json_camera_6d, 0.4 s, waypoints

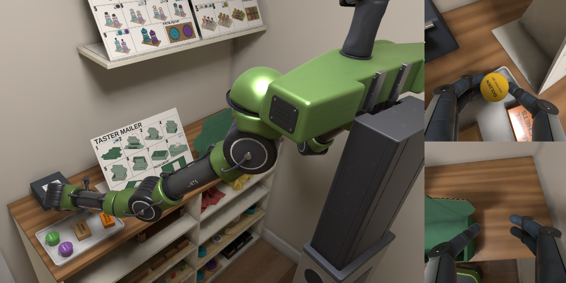R 204 -115 1677, -46 43 78, 70 -37 61, 49, tips 0 -34 146, 12 33 147, -12 33 146. L -463 248 1273, -15 34 93, 98 -4 18, 35, tips 0 26 144, 12 -27 146, -12 -26 146. Base. Camera 1845, 6 -83 -56
{"right": {"position": [0.204, -0.115, 1.677], "rotation": [-0.547, -0.827, 0.131, 0.700, -0.365, 0.613], "gripper": 0.049, "thumb": [0.000, -0.034, 0.146], "index": [0.012, 0.033, 0.147], "middle": [-0.012, 0.033, 0.146]}, "left": {"position": [-0.463, 0.248, 1.273], "rotation": [-0.095, -0.938, 0.332, 0.984, -0.037, 0.175], "gripper": 0.035, "thumb": [0.000, 0.026, 0.144], "index": [0.012, -0.027, 0.146], "middle": [-0.012, -0.026, 0.146]}, "base": [0.000, 0.000, 0.000]}

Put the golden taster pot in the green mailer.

{"right": {"position": [0.204, -0.115, 1.677], "rotation": [-0.552, -0.824, 0.128, 0.695, -0.370, 0.616], "gripper": 0.049, "thumb": [0.000, -0.034, 0.146], "index": [0.012, 0.033, 0.147], "middle": [-0.012, 0.033, 0.146]}, "left": {"position": [-0.457, 0.216, 1.244], "rotation": [-0.155, -0.935, 0.320, 0.969, -0.080, 0.236], "gripper": 0.020, "thumb": [0.000, 0.013, 0.141], "index": [0.012, -0.015, 0.143], "middle": [-0.012, -0.014, 0.143]}, "base": [0.000, 0.000, 0.000]}
